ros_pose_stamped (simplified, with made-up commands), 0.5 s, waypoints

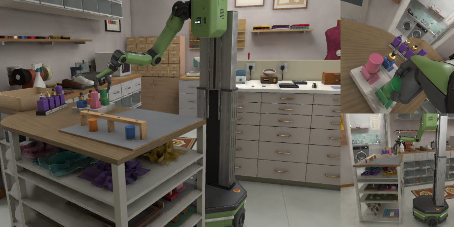R 526 -431 995, 2 1 -100, 60 -80 1, 31, tips 14 24 124, 24 70 125, 6 70 125, -10 43 56. Base. Camera 1698 847 1260, -80 -55 -24, -56 83 -2
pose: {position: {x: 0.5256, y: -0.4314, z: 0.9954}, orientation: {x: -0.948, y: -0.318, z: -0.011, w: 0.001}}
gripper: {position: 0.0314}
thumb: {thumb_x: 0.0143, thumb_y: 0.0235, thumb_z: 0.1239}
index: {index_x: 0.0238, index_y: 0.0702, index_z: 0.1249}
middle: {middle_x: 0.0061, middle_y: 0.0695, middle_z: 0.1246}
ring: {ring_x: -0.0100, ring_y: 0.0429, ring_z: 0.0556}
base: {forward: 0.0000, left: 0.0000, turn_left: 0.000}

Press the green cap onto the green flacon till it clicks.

pose: {position: {x: 0.5232, y: -0.4325, z: 0.9865}, orientation: {x: -0.949, y: -0.316, z: -0.004, w: 0.005}}
gripper: {position: 0.0168}
thumb: {thumb_x: 0.0183, thumb_y: 0.0564, thumb_z: 0.1119}
index: {index_x: 0.0218, index_y: 0.0532, index_z: 0.1199}
middle: {middle_x: 0.0051, middle_y: 0.0535, middle_z: 0.1186}
